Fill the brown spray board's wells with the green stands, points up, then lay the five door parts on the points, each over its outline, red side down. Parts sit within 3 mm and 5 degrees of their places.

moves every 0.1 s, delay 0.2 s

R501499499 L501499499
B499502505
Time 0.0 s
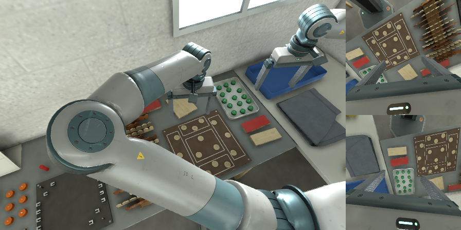C557 R598643370500600500400500494128e682588361 L514651348500600500400500494128e465563281

B495508518
R500499498 B491516536
B486524552
B483529563
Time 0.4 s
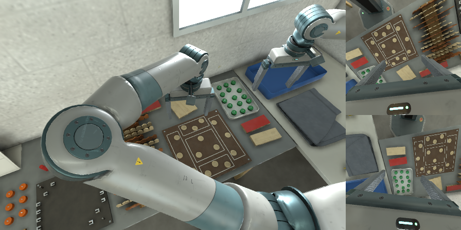C557 R594643370500600499400499491128e678588362 L510651344500600500400500491128e463563277

B481531569
B481530569
B483527562
B486522550
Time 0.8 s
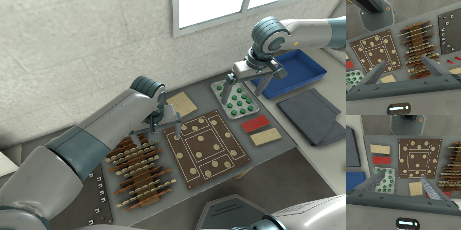C557 R558643355500600500404500473128e647588364 L480652315500600500404501473128e449563244

B491514535
B496506517
hold
hold
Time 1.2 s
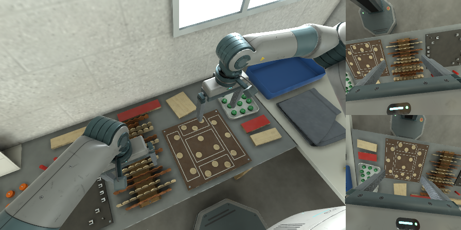C557 R536642342501600500408501461128e619588362 L464651292501600501408501461128e441563215

hold
hold
hold
hold
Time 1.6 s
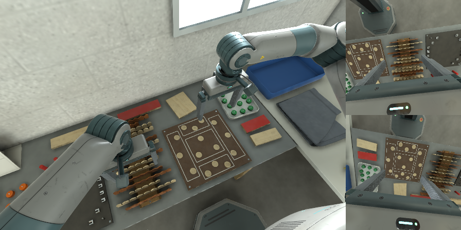C557 R537643343500600499408500461128e618588362 L464651293500600500408500461128e441563213

hold
hold
hold
hold
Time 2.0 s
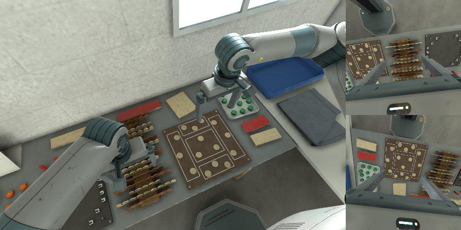C557 R536643342500600500408500461128e618588362 L464651293500600500408500461128e441563213

hold
hold
hold
L501498499
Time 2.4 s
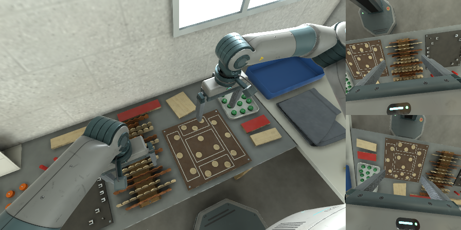C557 R536643342500600500408500461128e618588362 L464651293500600500408500461128e441563213

L499498498
L497498496
L495497493501499500500e500501494
L493497492e500500491
L492496490501499501500e501500488
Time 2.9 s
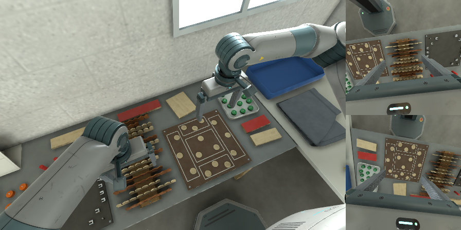C557 R536643343500600500408500461128e618588362 L463651292500600500408500461128e441564213

L491496488501499501500e500502487
L489496487501498501500e500503484
L488496485e499504482
L487496484501498500500e499505480
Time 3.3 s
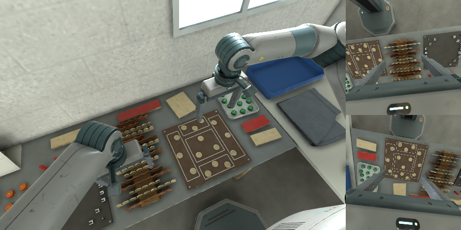C557 R536643342500600500408500461128e618588362 L461651290500600501408500460128e441564208

L486497482501498500500e499506478
L486497481e498507476
L486498480502499500500e499508475
L486499479502499500500e499510474
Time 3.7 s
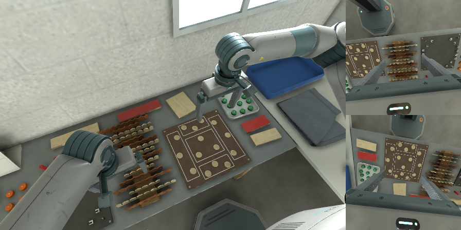C557 R536643342500600500408500461128e618588362 L456650285500600503409501458128e441566201

L486500478502499500500e499512472
L487502477502499499500e498515472
L488503477502499499500e498516473
L489505477502500498500e498519473
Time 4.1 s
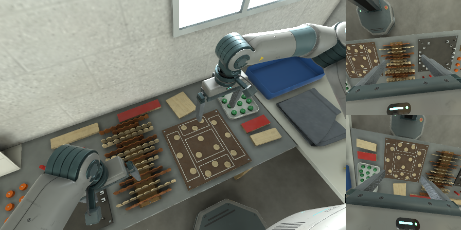C557 R536643342500600500408500461128e618588362 L452650279500600505410502457128e440569192

L491506477502500498500e498521474
L493508478502501497500e497523474
L494509480502502497500
L496511481502503496500
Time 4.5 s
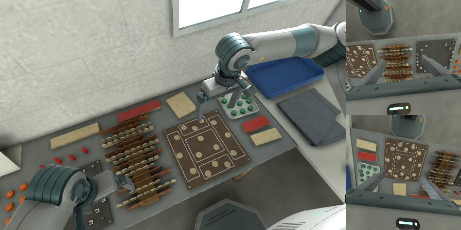C557 R536643342500600500408500461128e618588362 L448651272502600507410505457128e440575182

L498512483502503496500
L501514485503504496500e495532481
L503515487503505496500e494534484
L505516489503506496500e493536487
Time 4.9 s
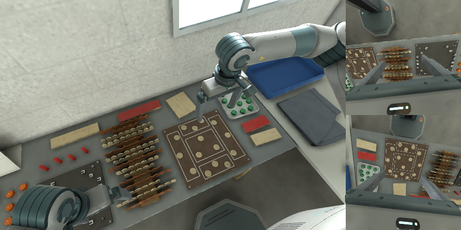C557 R536643342500600500408500461128e618588362 L446655266507599510409510459128e439584174

L507517491503508496500e492537491
L508517494503508496500e491538494
L510517497503509496500e490539499
L512517500503510496500e489540503
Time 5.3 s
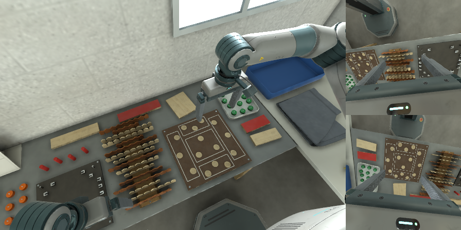C557 R536643342500600500408500461128e618588362 L447660263512598513408516465128e438594169

L514517503502511496500e488538506
L515516505502513497500e488536509
L517515507503513497500e489533512
L518513509503514498500e488534516
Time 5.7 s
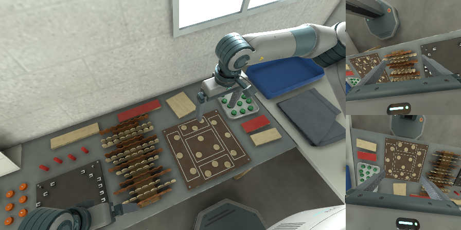C557 R536643342500600500408500461128e618588362 L449665262518597515406521475128e435605168

L518512510503514498500e488532519
L518510511502515499500e488528521
L518509512502516500500e488523523
L518508513502516500500e488519525
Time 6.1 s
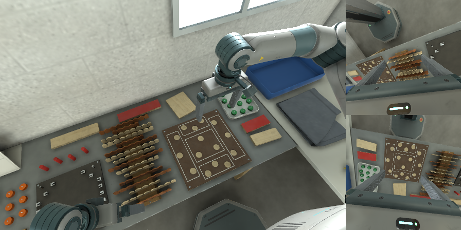C557 R536643342500600500408500461128e618588362 L454670265523596515404524489128e432615171

L518506513502516501500e489518526
L517504513502516502500e490515527
L516503513502516503500e490513528
Re498500500 L515502513502516503500e491508529
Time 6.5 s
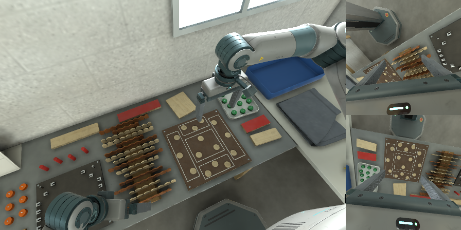C557 R536643343500600500408500461128e618588362 L459673269525596513403525507128e428622178

L514501513501516503500e492506529
Re498502500 L513499512501516504500e492501529
L513498512501516505500e494499530
Re498503500 L511497510500515506500e494495529
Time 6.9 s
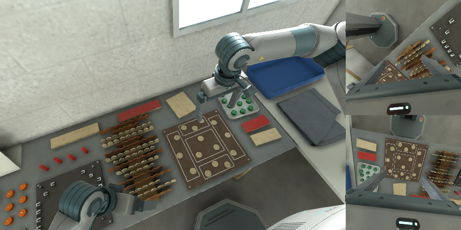C557 R536643342500600500408500461128e618588362 L463674273525596510405522523128e425625186

L510496509500514506500e495493527
L508495508500514506500e496492526
L507495507500513506500e497490524
L505495507500512507500e497488522
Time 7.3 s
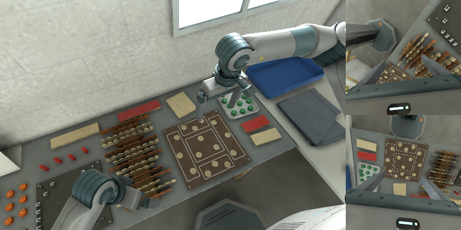C557 R536643343500600500408500461128e618588362 L467674277520598506410516540128e423623196

L504494506500511507500e498488522
L503494505499510507500e498488521
L503494504499510506500e499487519
L502494503499509506500e499488516
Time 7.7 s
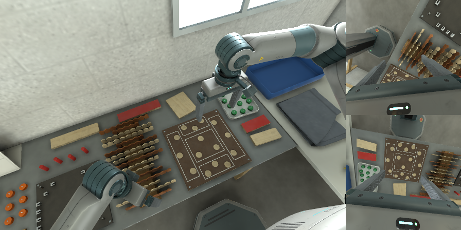C557 R536643342500600500408500461128e618589362 L468673279515599504414511550128e422621201

L501494503499508506500e499488514
L500494502499507505500e500488512
L500494502499506505500e500488511
L500494502500506505500e501489511
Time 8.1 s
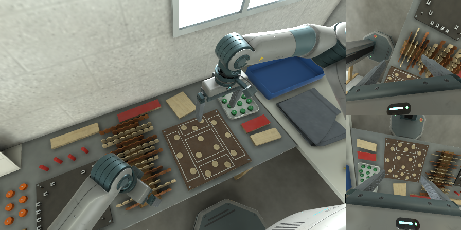C557 R536643342500600500408500461128e618589362 L468671281508600502419506559128e422617206

L500494501500505504500e501492509
L500495501500504504500e501492508
L500496500499503503500e501493508
Le501494507
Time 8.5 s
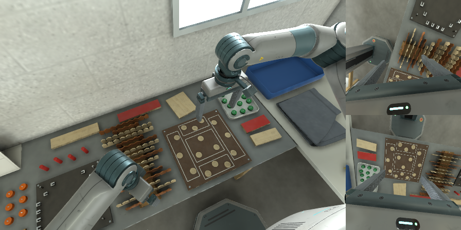C557 R536643342500600500408500461128e618589362 L468670281503600501423502564128e422613209

L501497500500502502500
hold
hold
hold
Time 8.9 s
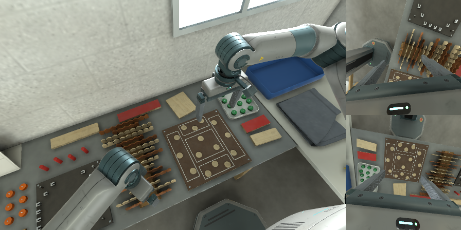C557 R536643342500600500408500461128e618588362 L468669282501600500425501566128e422611211

hold
hold
L502498499
L503498499
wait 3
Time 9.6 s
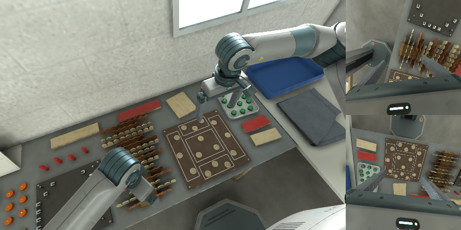C557 R536643342500600500408500461128e618589362 L468669282500600500425500566128e422611211

R502500500500500500460
R505504503500500500460
R509510507500501500460
R517521515500502500460
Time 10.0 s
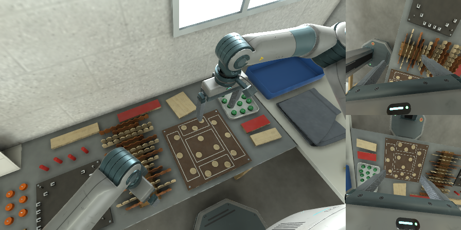C557 R536643343500600500408500461108e618589362 L468669282500600500425500567128e422611211

R525531522500504500460
R532541529500505500500
R537548534500505500500
R539551536500505500500e543534512
